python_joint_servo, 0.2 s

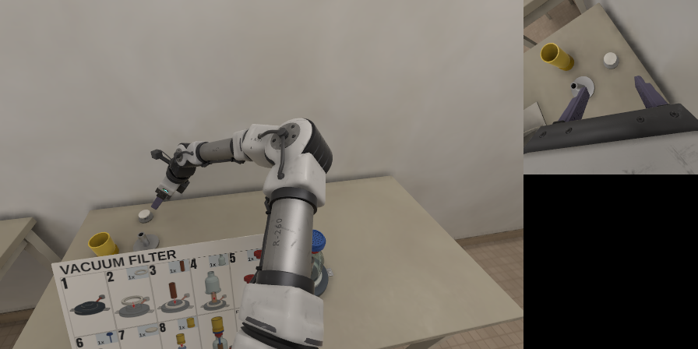R joints 27 111 -120 86 -37 32 -42, 852 220 137, 20 57 -80, 94 -34 0, 82. Torso joints 664. Base. Camera 255 -14 667, 77 -13 -62, -17 -99 0
arm.servo_j([0.469, 1.943, -2.095, 1.498, -0.642, 0.561, -0.737])
arm.gripper.move(0.082)
torso.move(0.664)
base.move(0.000, 0.000, 0.000)

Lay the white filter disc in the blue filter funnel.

arm.servo_j([0.312, 1.926, -2.175, 1.426, -0.759, 0.467, -0.467])
base.move(0.000, 0.000, -0.001)
